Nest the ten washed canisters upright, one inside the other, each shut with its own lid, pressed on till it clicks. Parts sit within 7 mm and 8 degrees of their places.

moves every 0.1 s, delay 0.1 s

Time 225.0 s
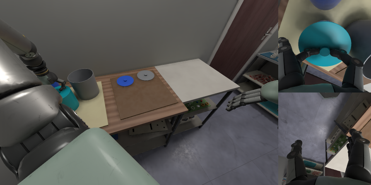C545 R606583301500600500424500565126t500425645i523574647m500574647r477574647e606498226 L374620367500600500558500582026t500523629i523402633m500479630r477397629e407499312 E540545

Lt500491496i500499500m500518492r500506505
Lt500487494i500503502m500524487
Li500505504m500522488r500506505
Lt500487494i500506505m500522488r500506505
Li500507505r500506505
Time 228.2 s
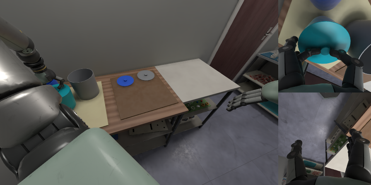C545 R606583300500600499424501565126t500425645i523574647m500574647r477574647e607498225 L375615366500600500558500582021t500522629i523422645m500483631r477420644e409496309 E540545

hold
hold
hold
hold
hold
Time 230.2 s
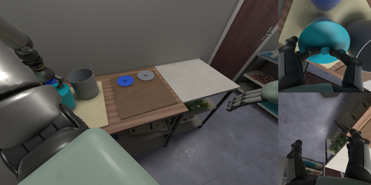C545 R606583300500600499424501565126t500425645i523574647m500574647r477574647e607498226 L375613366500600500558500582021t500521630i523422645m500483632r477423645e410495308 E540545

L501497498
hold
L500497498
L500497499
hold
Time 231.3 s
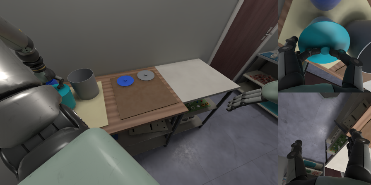C545 R606583300500600499424501565126t500425645i523574647m500574647r477574647e607498225 L375614366500600500558500582021t500521630i523422645m500483632r477423645e409495309 E540545

hold
L500496498
hold
hold
hold
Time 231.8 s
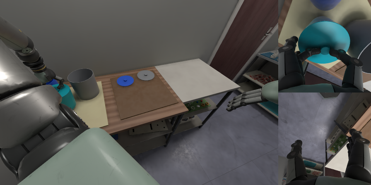C545 R606583300500600499424501565126t500425645i523574647m500574647r477574647e607498225 L375615366500600500558500582021t500521630i523422645m500483632r477423645e409495309 E540545

hold
hold
hold
hold
L500496498500498500500
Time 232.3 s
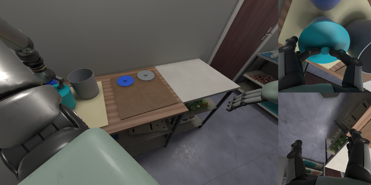C545 R606583300500600499424501565126t500425645i523574647m500574647r477574647e607498225 L375615366500600500558500582021t500521630i523422645m500483632r477423645e409495309 E540545

L500496498500497500500
L501496498500496500500
L501496499500494500500
L501496499501491500500
L500496498501489500500
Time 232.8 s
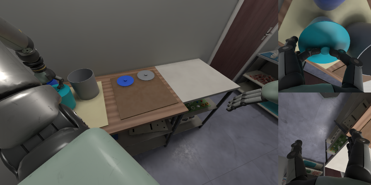C545 R606583300500600499424501565126t500425645i523574647m500574647r477574647e607498225 L375615366500600500550500587021t500521630i523422645m500483632r477423645e409496309 E540545

L500496497501487500500
L500496498501486500500
L501496498500485500500
L501496498500484500500
L501496498501484500500
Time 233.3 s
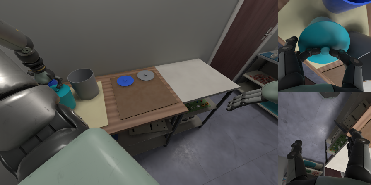C545 R606583300500600499424501565126t500425645i523574647m500574647r477574647e607498226 L375615366500600501525499597021t500521630i523422645m500483632r477423645e406496306 E540545

L501495498502484500500t500484490m500525480
L500495498501484500500
L500495498501484500500
L501496499501484500500
L501496499501484500500
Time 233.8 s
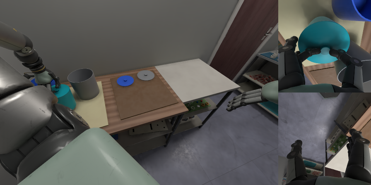C545 R606583300500600499424501565126t500425645i523574647m500574647r477574647e607498226 L375614366499600504494496600021t500521630i523422645m500483632r477423645e403497303 E540545

L501496498501484500500
L501496498501484500500
L500495498501483500500
L500495498501484500500
L501496498501484501500
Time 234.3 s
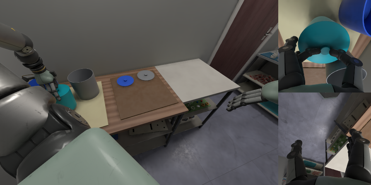C545 R606583300500600499424501565126t500425645i523574647m500574647r477574647e607498226 L375614366498600505463495593021t500521630i523422645m500483632r477423645e400499300 E540545

L501496498501484501500
L501496498501484501500
L501496498501484500500
L501496498500484500500
L500495499500485501500
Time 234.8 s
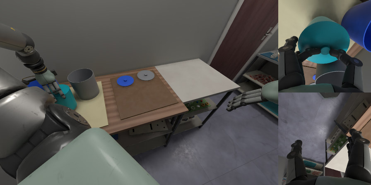C545 R606583300500600499424501565126t500425645i523574647m500574647r477574647e607498226 L375614366496600506437493577021t500521631i523422645m500483632r477423645e398500298 E540545

L500495499501487501500
L501496498501489501500
L501496497501491500500
L500496498500492500500
L500496498500494500500
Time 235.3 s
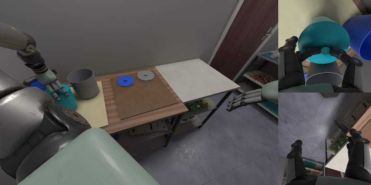C545 R606583300500600499424501565126t500425645i523574647m500574647r477574647e607498226 L375614366493600505421492561021t500521631i523422645m500483632r477423645e397501298 E540545

L501496498500497500500
L501496498
hold
hold
hold
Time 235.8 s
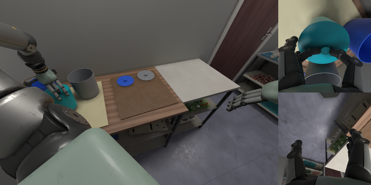C545 R606583300500600499424501565126t500425645i523574647m500574647r477574647e607498226 L375614366493600505419492558021t500521631i523422645m500483632r477423645e397501298 E540545

L500496498501499500500
hold
hold
hold
hold
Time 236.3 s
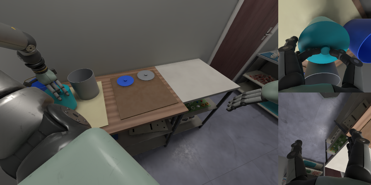C545 R606583300500600499424501565126t500425645i523574647m500574647r477574647e607498226 L375614366493600505418491557021t500521631i523422645m500483632r477423645e397501298 E540545

hold
hold
hold
L501496498
L502496497 B501501500
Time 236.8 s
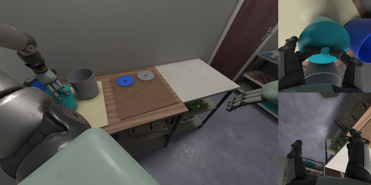C545 R606583300500600499424501565126t500425645i523574647m500574647r477574647e607498226 L375614366493600505418491557021t500521631i523422645m500483632r477423645e397501298 E540545

L502495494 B502503500
L503496492 B503506500
L504497491 B504508500
L504497489 B505510500
L505496487 B506512500
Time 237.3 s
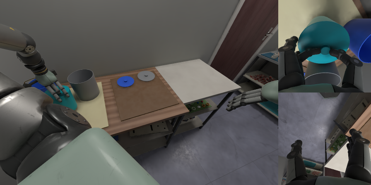C545 R606583301500600499424501565126t500425645i523574647m500574647r477574647e607498225 L376614363493600505418491557021t500521631i523422645m500483632r477423645e397500296 E540545

L506495485 B506513500
L506496484 B507513500
L506496484 B507513500
L507496485 B507512500
L506495486 B506512500
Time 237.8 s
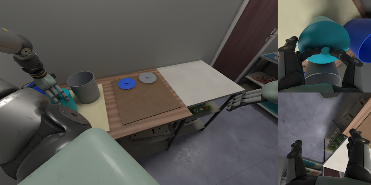C545 R606583300500600499424501565126t500425645i523574647m500574647r477574647e607498225 L379614356493600505418491557021t500521631i523422645m500483632r477423645e397498289 E540545

L505496486 B506511500
L504496488 B505509500
L504496490 B504507500
L503496492 B503505500
L502496494 B502503500
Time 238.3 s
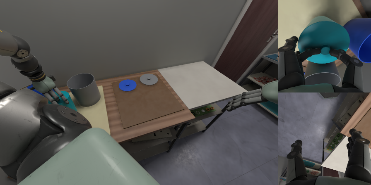C545 R606583300500600499424501565126t500425645i523574647m500574647r477574647e607498225 L381614351493600505418491557021t500521631i523422645m500483632r477423645e397496285 E540545

Lm500525482
hold
hold
hold
hold
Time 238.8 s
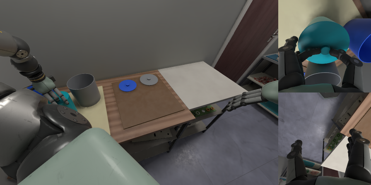C545 R606583300500600500424500565126t500425645i523574647m500574647r477574647e607498226 L381614350493600505418491557021t500521631i523422645m500483632r477423645e397496285 E540545

L501494498
L501492498
L500490498
L500487498
L500483498
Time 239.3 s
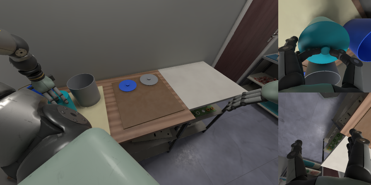C545 R606583300500600499424501565126t500425645i523574647m500574647r477574647e607498226 L382612350493600505418491557021t500521631i523422645m500483632r477423645e397495284 E540545

L501480499e500498493
L501477499e496502489
L500473498e496503488
L500470498e493506487
L500469498e490509487
